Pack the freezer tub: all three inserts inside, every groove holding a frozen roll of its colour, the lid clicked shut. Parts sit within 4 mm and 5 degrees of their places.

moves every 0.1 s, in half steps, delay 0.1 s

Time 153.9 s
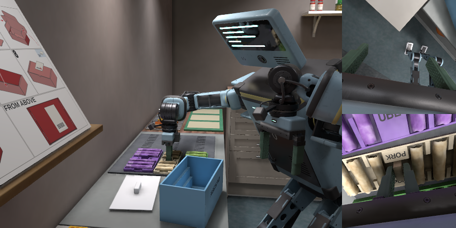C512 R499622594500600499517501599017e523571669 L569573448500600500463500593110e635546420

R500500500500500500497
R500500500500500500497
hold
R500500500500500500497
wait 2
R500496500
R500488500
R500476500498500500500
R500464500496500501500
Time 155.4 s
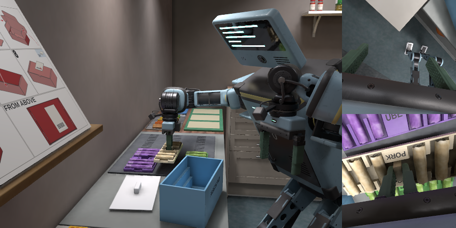C512 R499609593499600497517503598014e522567668 L569573448500600500463500593110e635546420

R509446453500502500500
R513448445500502500500e468478445
R514450440500504500500e470464446
R515456436500504500500e471460440
R515464434e475464441
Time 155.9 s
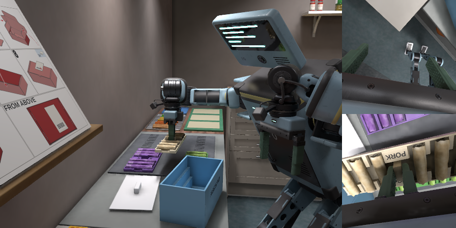C512 R502595580499600496520504598014e514561656 L569573448500600500463500593110e635546420

R515478436500502500500e480466446
R515488436498504500500e484470447
R515494436498504500500e485484441
R515496436500504500500e486490435
R515498436
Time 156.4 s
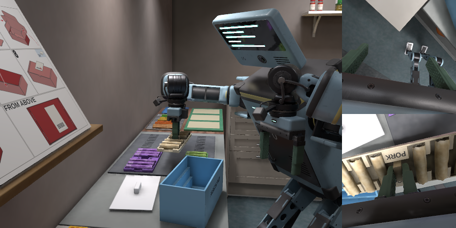C512 R506590562499600496523504597014e508553640 L569573448500600500463500593110e635546420

R515498436498502501500
R515498436498504501500
R515500436500504500500
R515500436
R515498436500502500500
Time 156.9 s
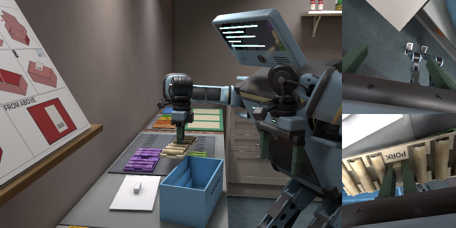C512 R510590545498600496526504596014e506552622 L569573448500600500463500593110e635546420

R515498436498504500500
R515498436498504500500e508490440
R515498436500504500500
R515496436
R515498436500502502500
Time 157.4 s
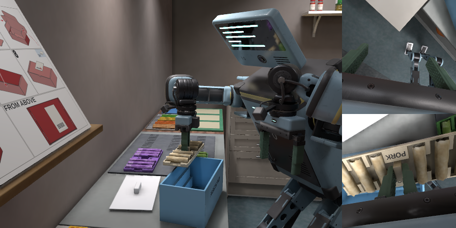C512 R514590527499600496529504596014e508551605 L569573448500600500463500593110e635546420

R515498436500504502500
R517498438
R515498444498502500500
R511498453498502500500
R509498463500502500500
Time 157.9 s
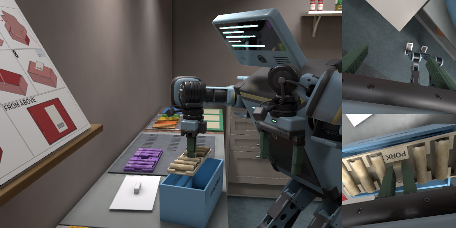C512 R518590510498600497531504595014e513550588 L569574448500600500463500593110e635546420

R506498475500502500500
R504498484
hold
hold
hold
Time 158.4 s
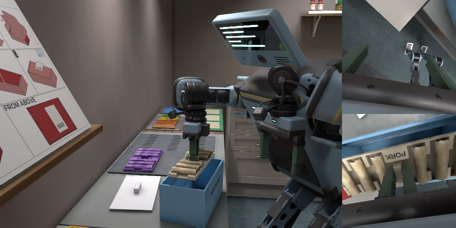C512 R520590503498600496533504594014e516550582 L569574448500600500463500593110e635546420

R502498500
R504500501e499496504
R503506503e499494506
R501510502e498502500
R500516500e498510500 Le500500500
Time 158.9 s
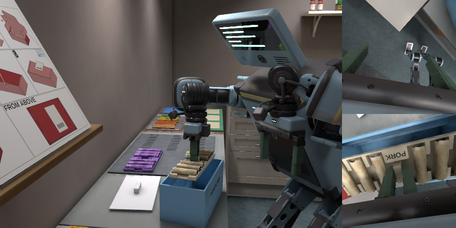C512 R520591504498600496533504594014e516549582 L569573448500600500463500593110e635546420

R500522500e499516498
R500514500e499506504
R501522502e498510500
R500512500
R500510500
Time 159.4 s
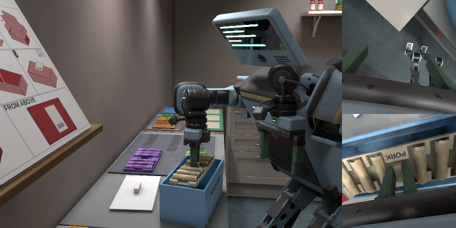C512 R520596504498600496533504594014e516552583 L569573448500600500463500593110e635546421

hold
hold
hold
R500502500
R500508500
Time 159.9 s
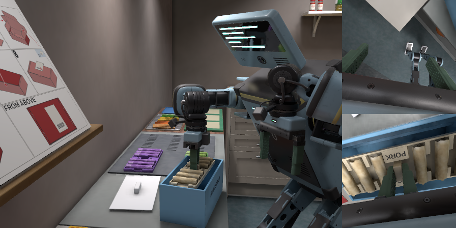C512 R520597504498600496533504594014e515553583 L569573448500600500463500593110e635546420

R500516500
R502522500
R501526502502500500500
R500528502
R500530500
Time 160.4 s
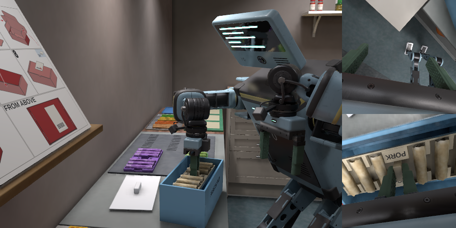C512 R520603504498600497533503594014e515556583 L569574448500600500463500593110e635546420

R500530498500500498500
R500530500502500499500
R502530500
R502530500
R500530500
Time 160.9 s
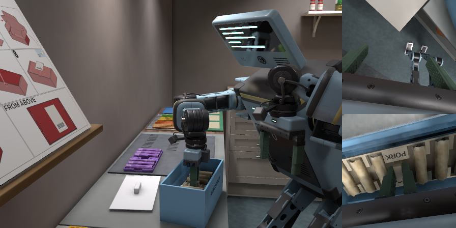C512 R520612504499600498533502594014e516561582 L569574448500600500463500593110e635546420

R500530500e502512499
R500530500502500499500e504510499
R500528498e505512495
R500526498e503512497
R500516500
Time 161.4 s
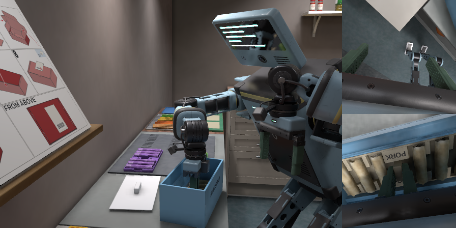C512 R520621503500600499533501594014e516565582 L569574448500600500463500593110e635546420

R500508502
R500504500
R500502500
hold
R502500500
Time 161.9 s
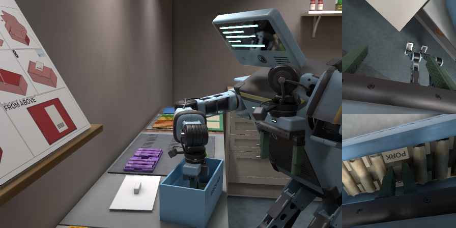C512 R520623504499600499533501594014e517566582 L569573448500600500463500593110e635546421

hold
hold
R500502500500500500506
hold
hold
hold
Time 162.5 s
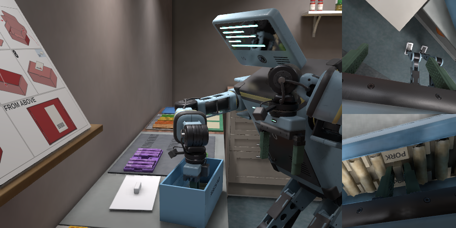C512 R520623504499600500533501595020e517566581 L569574448500600500463500593110e635546421

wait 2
R500480500
R500454500
R498418500
R498392500e498440501
R502390509e496436507
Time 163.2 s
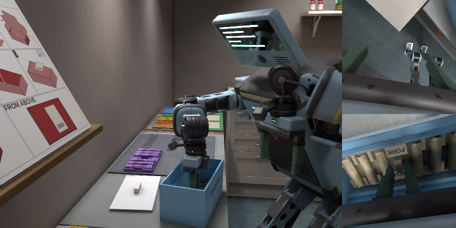C512 R520613504499600499533501594020e516562581 L569574448500600500463500593110e635546421

R502406525500498500500
R504442561500496500500
R506474596500494500500
R509494621500492500500
R510500634500492498500e467506622
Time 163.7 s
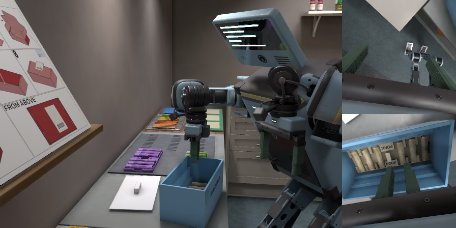C512 R521593516499600499530501595020e511552593 L569574448500600500463500593110e635546420

R511502638502492499500e477506626
R511502638502492499500e488508629
R511500638502490499500e500508633
R512500640502490499500e512506634
R512504640502492499500e525508639
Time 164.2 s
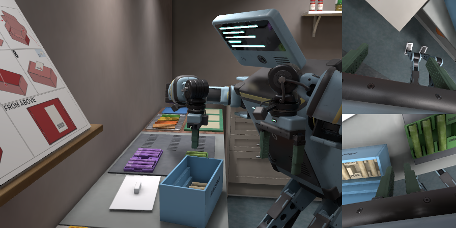C512 R524592553499600499522501598020e506553627 L569573448499600500463500593110e635546421

R511504636500492498500
R509512619500492498500
R508528596502494499500
R505558557502496499500
R502584525
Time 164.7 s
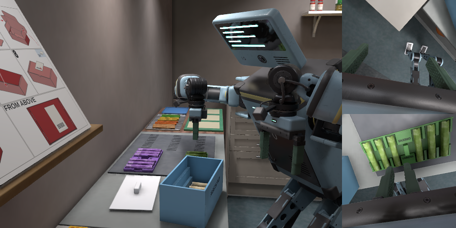C512 R527596586500600499515501599020e517557662 L569573448500600500463500593110e635546420

R502578509
R501554502
R500526500
hold
hold
